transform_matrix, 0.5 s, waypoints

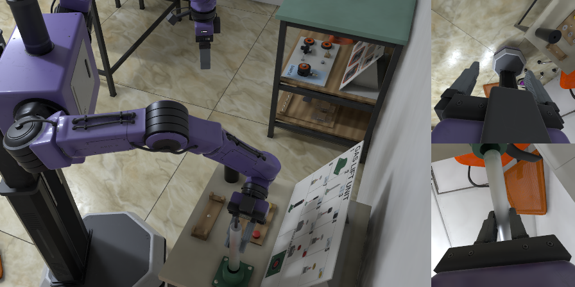R 499 -364 164, -41 -85 -34, 90 -44 0, 27. L 450 163 351, 0 0 -100, 0 -100 0, 94. Base. Camera 429 -909 1106, 3 68 -73, 100 -6 -1
right matrix: 0.146 0.900 -0.411 0.499 0.309 -0.436 -0.845 -0.364 -0.940 -0.003 -0.341 0.164; gripper: 0.027
left matrix: 1.000 0.000 0.000 0.450 0.000 -1.000 0.000 0.163 0.000 0.000 -1.000 0.351; gripper: 0.094
base: 0.000 0.000 0.000

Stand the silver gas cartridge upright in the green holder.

right matrix: 0.146 0.900 -0.410 0.498 0.307 -0.435 -0.846 -0.365 -0.940 -0.002 -0.340 0.157; gripper: 0.017
left matrix: 1.000 0.000 0.000 0.449 0.000 -1.000 0.000 0.163 0.000 0.000 -1.000 0.351
